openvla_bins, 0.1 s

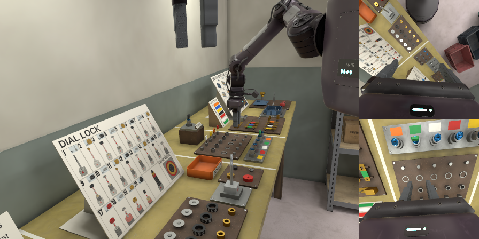R 273 17 1281, 6 96 28, -43 27 -86, 36. L 22 -128 431, 6 96 27, 31 24 -92, 110. Base. Camera 471, -6 -96 -27

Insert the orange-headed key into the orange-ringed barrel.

111 127 136 128 128 128 83 128 128 128 128 128 128 255 128 128 128
